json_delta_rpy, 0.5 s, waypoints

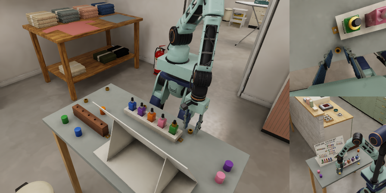R 323 292 39, 0 0 -100, 1 -100 0, 46. Base. Camera 994 540 701, -63 -52 -58, -65 76 2

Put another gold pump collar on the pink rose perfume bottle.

{"arm": {"position": {"x": 0.0, "y": -0.1, "z": -13.6}, "rotation": {"roll": 0.1, "pitch": -0.1, "yaw": 0.0}}, "base": {"forward": 0.6, "left": 0.1, "turn_left": 0.0}}
